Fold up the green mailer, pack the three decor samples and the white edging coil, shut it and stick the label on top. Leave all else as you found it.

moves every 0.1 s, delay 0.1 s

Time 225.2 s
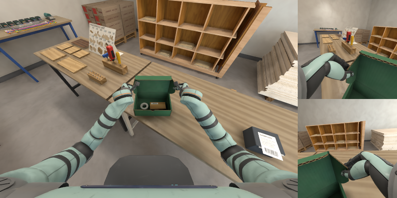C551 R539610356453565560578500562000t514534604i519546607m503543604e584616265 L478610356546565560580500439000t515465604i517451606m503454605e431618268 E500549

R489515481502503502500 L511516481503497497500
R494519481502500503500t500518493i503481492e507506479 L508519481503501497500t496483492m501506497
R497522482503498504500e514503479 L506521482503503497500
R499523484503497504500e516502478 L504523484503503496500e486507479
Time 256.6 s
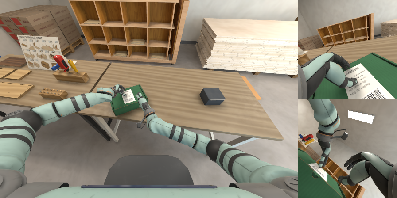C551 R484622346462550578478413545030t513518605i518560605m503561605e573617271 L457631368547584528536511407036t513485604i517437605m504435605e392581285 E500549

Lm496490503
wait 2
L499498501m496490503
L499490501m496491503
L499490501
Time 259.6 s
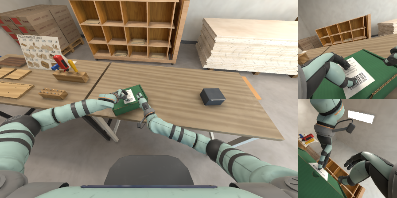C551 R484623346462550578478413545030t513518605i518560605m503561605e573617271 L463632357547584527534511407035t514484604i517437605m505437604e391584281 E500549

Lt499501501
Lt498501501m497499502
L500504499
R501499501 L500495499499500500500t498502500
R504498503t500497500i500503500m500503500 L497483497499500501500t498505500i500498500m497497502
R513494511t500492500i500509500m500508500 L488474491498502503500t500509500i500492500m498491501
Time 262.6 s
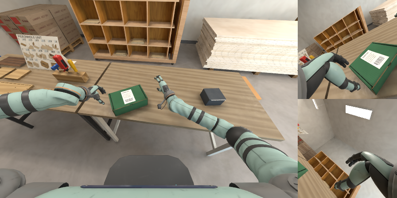C551 R514613370464550579480413546060t513503605i518575605m503575605e592603279 L437607335524596513518508402059t513497605i517425605m503424606e372551264 E500549

done
